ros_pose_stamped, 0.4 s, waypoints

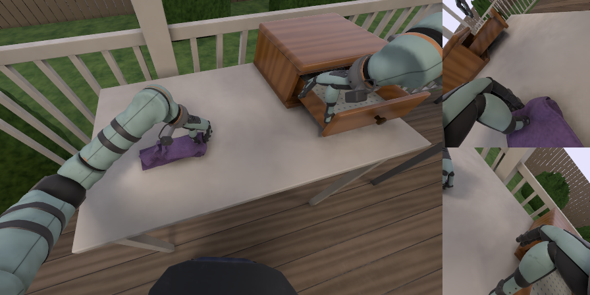R 544 -219 944, 0 0 -100, 92 40 0, 81, tips 12 -10 103, 18 88 104, 4 90 105. L 537 82 798, 0 0 -100, -40 92 0, 8, tips 13 -27 104, 18 -47 105, 3 -48 106. Base. Head 2 41. Camera 207 2 1244, 56 3 -83, 4 -100 -1
right_pose: {position: {x: 0.5443, y: -0.2191, z: 0.9438}, orientation: {x: 0.550, y: 0.835, z: 0.001, w: 0.001}}
right_gripper: {position: 0.0806}
right_thumb: {thumb_x: 0.0124, thumb_y: -0.0103, thumb_z: 0.1033}
right_index: {index_x: 0.0175, index_y: 0.0884, index_z: 0.1045}
right_middle: {middle_x: 0.0036, middle_y: 0.0897, middle_z: 0.1055}
left_pose: {position: {x: 0.5374, y: 0.0816, z: 0.7976}, orientation: {x: -0.204, y: 0.979, z: 0.002, w: 0.000}}
left_gripper: {position: 0.0078}
left_thumb: {thumb_x: 0.0129, thumb_y: -0.0270, thumb_z: 0.1043}
left_index: {index_x: 0.0175, index_y: -0.0469, index_z: 0.1053}
left_middle: {middle_x: 0.0030, middle_y: -0.0479, middle_z: 0.1061}
base: {forward: 0.0000, left: 0.0000, turn_left: 0.000}
head: {pan: 0.038, tilt: 0.714}

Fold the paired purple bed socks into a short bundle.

right_pose: {position: {x: 0.5445, y: -0.2188, z: 0.9438}, orientation: {x: 0.550, y: 0.835, z: 0.001, w: 0.000}}
right_thumb: {thumb_x: 0.0125, thumb_y: -0.0102, thumb_z: 0.1037}
right_index: {index_x: 0.0175, index_y: 0.0895, index_z: 0.1044}
right_middle: {middle_x: 0.0037, middle_y: 0.0892, middle_z: 0.1053}
left_pose: {position: {x: 0.5351, y: 0.0861, z: 0.7998}, orientation: {x: -0.204, y: 0.979, z: 0.000, w: -0.001}}
left_gripper: {position: 0.0000}
left_thumb: {thumb_x: 0.0130, thumb_y: -0.0319, thumb_z: 0.1043}
left_index: {index_x: 0.0176, index_y: -0.0394, index_z: 0.1043}
left_middle: {middle_x: 0.0038, middle_y: -0.0425, middle_z: 0.1054}
base: {forward: -0.0001, left: 0.0000, turn_left: 0.000}
